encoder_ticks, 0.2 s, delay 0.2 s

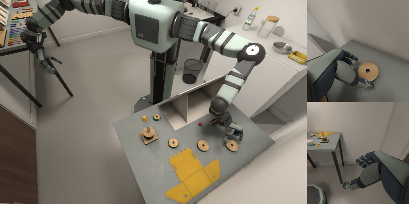R joints 114 65 35 64 19 -72 -67, 477 -394 181, -37 60 -71, 86 51 -1, 63, tips 13 1 105, 17 77 106, 3 77 105, -11 77 103. L joints 109 77 34 96 74 41 77, 317 621 39, 39 33 -86, 66 -75 1, 48, tips 13 2 105, 12 -81 105, 5 -37 62, -9 -34 56. Torso joints 755. Base. Camera 767 410 701, -54 -30 -79, -51 86 2
3348,2784,2449,2778,2260,1231,1281,63,13,1,105,17,77,106,3,77,105,-11,77,103,3285,2928,2431,3143,2895,2516,2927,48,13,2,105,12,-81,105,5,-37,62,-9,-34,56,755,0,0,2048

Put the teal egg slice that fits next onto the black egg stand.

3348,2784,2449,2777,2260,1231,1281,64,13,1,105,17,77,106,4,78,105,-11,77,102,3271,2913,2429,3124,2878,2497,2928,48,12,2,105,12,-81,105,5,-37,63,-9,-33,55,754,0,0,2048
